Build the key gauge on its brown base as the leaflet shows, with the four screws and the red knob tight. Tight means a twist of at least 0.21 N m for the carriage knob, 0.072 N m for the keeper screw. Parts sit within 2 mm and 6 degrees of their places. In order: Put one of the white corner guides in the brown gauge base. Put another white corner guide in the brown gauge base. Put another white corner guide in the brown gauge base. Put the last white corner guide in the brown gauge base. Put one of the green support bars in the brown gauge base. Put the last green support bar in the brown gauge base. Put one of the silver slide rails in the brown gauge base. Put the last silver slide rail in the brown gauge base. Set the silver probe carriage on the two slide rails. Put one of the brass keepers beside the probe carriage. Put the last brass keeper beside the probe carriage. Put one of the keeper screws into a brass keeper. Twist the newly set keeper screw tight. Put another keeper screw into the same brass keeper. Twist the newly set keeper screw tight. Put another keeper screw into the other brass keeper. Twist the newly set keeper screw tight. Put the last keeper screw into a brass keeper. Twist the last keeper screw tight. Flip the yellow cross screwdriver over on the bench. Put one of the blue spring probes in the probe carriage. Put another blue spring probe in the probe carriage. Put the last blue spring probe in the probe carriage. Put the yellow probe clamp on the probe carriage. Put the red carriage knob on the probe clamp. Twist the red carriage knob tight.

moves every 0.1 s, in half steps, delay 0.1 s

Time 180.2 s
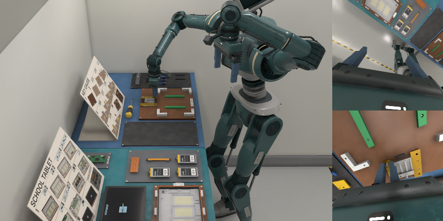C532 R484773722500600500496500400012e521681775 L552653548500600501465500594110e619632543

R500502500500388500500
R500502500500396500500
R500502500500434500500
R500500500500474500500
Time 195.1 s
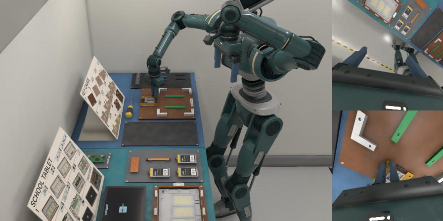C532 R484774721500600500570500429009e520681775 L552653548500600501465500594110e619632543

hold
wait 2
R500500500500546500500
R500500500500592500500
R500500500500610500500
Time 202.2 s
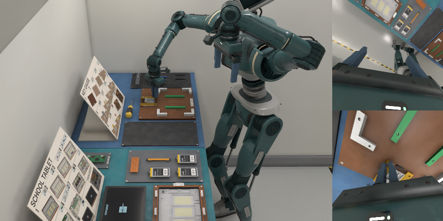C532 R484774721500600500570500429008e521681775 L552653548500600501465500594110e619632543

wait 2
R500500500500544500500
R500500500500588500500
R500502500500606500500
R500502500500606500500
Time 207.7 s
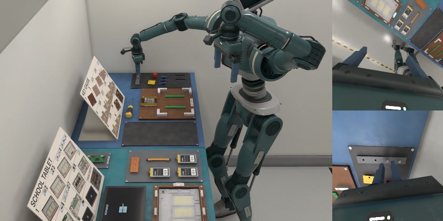C532 R456769787500600500475500597019e524684777 L552653548500600501465500594110e619631543

hold
R500508500
R500518500
R500526500
R500526500
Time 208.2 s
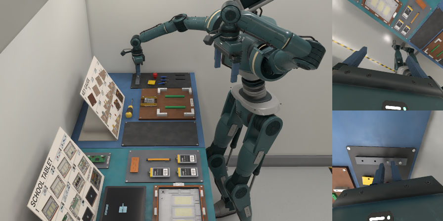C532 R456771787500600500475500597019e523685776 L552653548500600501465500594110e619631543

R500518500
R500508500
hold
hold
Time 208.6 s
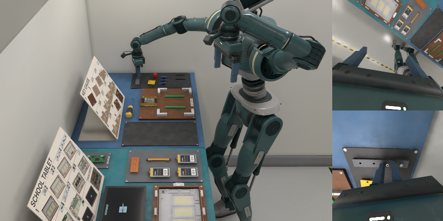C532 R456775787500600500475500597019e522687774 L552653548500600501465500594110e619631543

hold
R498500502502500500481
hold
R500500500
hold
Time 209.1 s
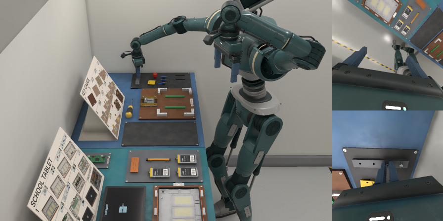C532 R456775788500600501475500597008e522687774 L552653548500600501465500594110e619631543

hold
hold
R500488500
R500472500
R500448498
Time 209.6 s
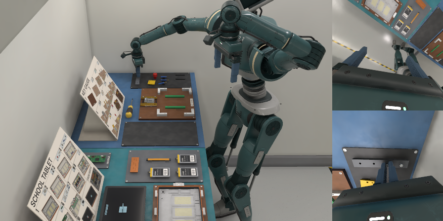C532 R456774787500600501475499597008e522687775 L552653548500600501465500594110e619631543

R501434494498496500500
R502442478498476500500
R506462458500450500500
R508480436500424500500
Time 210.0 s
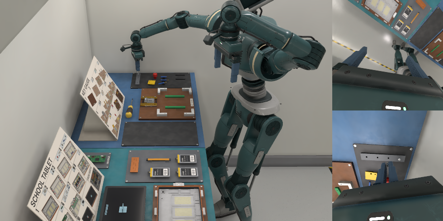C532 R456762786500600500469500595008e526681779 L552653548500600501465500594110e619631543

R511494425500408500500e503488506
R511500419500400498500e498490500
R511500417498400498500
R512500415498400498500
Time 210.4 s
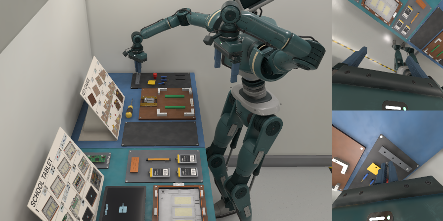C532 R458760771500600501418499557008e528678781 L552653548500600501465500594110e619632543

R514502415498398500500
R511500417500400500500
R511500417500400500500
R512500415500398500500
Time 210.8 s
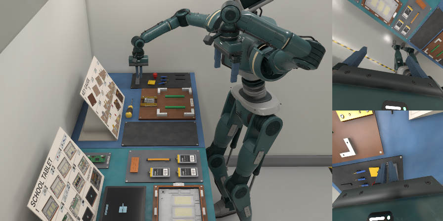C532 R461760753500600500401500487008e526679779 L552653548500600501465500594110e619632543

R513500417498398500500
R511500417498400498500e474502478
R512500415500398498500
R512500415500398500500
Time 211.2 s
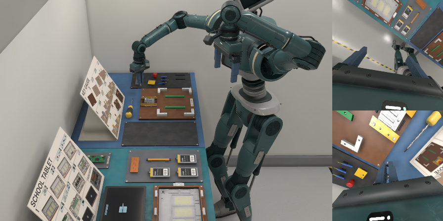C532 R464760735500600500436500423008e521680776 L552653548500600501465500594110e619632543

R514502415500398500500
R513502417500400500500
R511500419498400500500
R511504425498402500500
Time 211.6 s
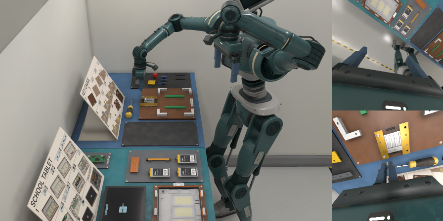C532 R466760717500600500506500400008e515683769 L552653548500600501465500594110e619632543

R510510437500410500500
R508528457500444500500e481508470
R504542476
R501536490
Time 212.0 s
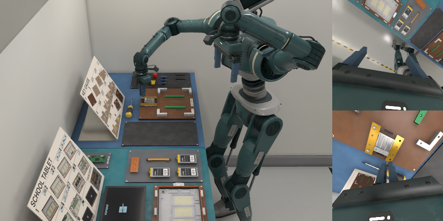C532 R468763703500600500562500421008e510685761 L552653548500600501465500594110e619632543

R500522498500500500500
R500510500
hold
hold
